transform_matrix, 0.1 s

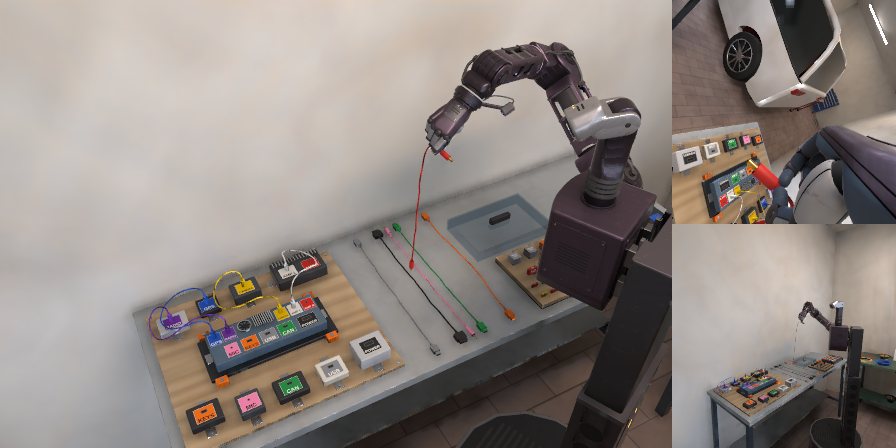R 379 69 533, 35 8 -93, -3 100 7, 0, tips 15 30 91, 16 44 92, 6 38 53, -9 36 47, -19 36 42. Base. Camera -223 1034 1311, 52 -55 -65, -76 -65 -6
matrix: -0.935 -0.030 0.354 0.379 -0.003 0.997 0.078 0.069 -0.355 0.072 -0.932 0.533; gripper: 0.000; thumb: 0.015 0.030 0.091; index: 0.016 0.044 0.092; middle: 0.006 0.038 0.053; ring: -0.009 0.036 0.047; little: -0.019 0.036 0.042
base: 0.000 0.000 0.000

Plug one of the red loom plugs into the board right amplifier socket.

matrix: -0.936 -0.030 0.351 0.381 -0.004 0.997 0.075 0.071 -0.352 0.069 -0.933 0.532; thumb: 0.015 0.035 0.088; index: 0.017 0.038 0.088; ring: -0.009 0.035 0.047; little: -0.018 0.036 0.042
base: 0.025 0.024 0.000
